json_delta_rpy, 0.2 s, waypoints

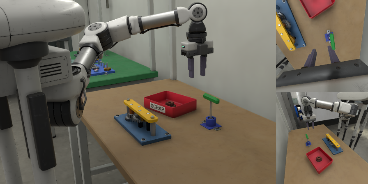R 778 -24 1037, 0 0 -100, 97 -26 0, 38. Base. Camera -105 -815 1340, 58 76 -30, 79 -62 -5

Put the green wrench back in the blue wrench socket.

{"done": true}
